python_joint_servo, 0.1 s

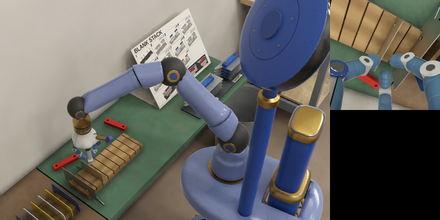R joints -7 37 35 81 -22 68 -34, 516 257 137, 0 0 -100, 21 98 0, 17, tips 0 -16 147, 14 8 146, -14 8 146. Torso joints 516. Base. Camera -226 1026 1379, 34 -63 -70, -88 -47 -1
arm.servo_j([-0.120, 0.648, 0.605, 1.421, -0.375, 1.193, -0.586])
arm.gripper.move(0.017)
arm.move_thumb(0.000, -0.016, 0.147)
arm.move_index(0.014, 0.008, 0.146)
arm.move_middle(-0.014, 0.008, 0.146)
torso.move(0.516)
base.move(0.000, 0.000, 0.000)

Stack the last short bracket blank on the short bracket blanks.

arm.servo_j([-0.122, 0.676, 0.600, 1.465, -0.399, 1.116, -0.606])
arm.move_middle(-0.014, 0.009, 0.147)
